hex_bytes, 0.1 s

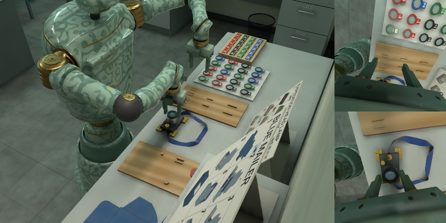R 6 975 1046, 0 100 0, 92 0 -38, 50. L 131 897 1263, 0 100 0, 86 0 -50, 68. Base. Camera 1049, -1 68 73, 100 2 0

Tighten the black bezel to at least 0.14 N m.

7FE80880380380C54F8C1800800800800800800623800800800
